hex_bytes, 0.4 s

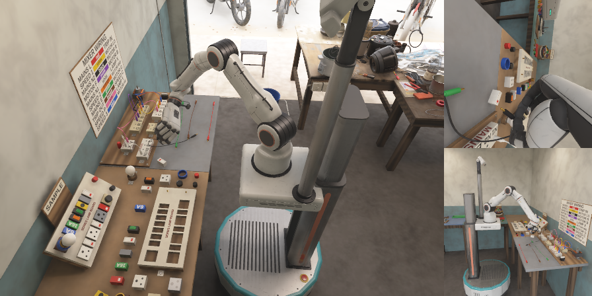R -323 1022 1074, -71 62 -33, 44 3 -90, 0, tips 24 55 155, 27 73 156, 10 64 89, -15 61 79, -32 60 72. Base. Camera 1132, 0 71 71, 100 0 0

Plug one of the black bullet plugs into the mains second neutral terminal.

9B48E469BB79AF8BB7FFF80C84C7CF80D7BC7D0800800800800800800800800800800800800
